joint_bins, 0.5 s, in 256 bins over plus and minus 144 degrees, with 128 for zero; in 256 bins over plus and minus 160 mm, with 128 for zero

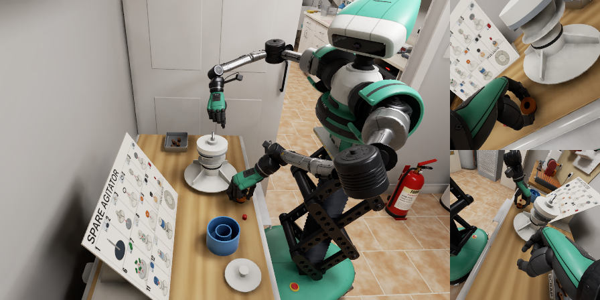R joints 92 59 -100 92 127 -65 -55, 450 -190 139, -21 4 -98, 17 99 0, 8, tips 15 30 124, 15 63 125, 6 43 74, -10 40 66, -22 39 60. L joints 93 55 -123 128 26 -63 97, 408 155 34, 1 1 -100, -100 -1 -1, 34, tips 15 -20 125, 24 -69 126, 6 -69 126, -10 -41 66, -21 -39 59. Torso joints 321. Base. Camera 570 923 751, -10 -83 -56, -99 8 6

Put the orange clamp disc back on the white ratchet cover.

128 128 128 128 128 128 128 22 128 128 128 128 128 128 128 128 128 128 128 128 128 128 128 128 128 128 128 128 128 128 45 128 122 127 127 131 127 128 129 127 128 128 126 128 128 126 128 128 128 128
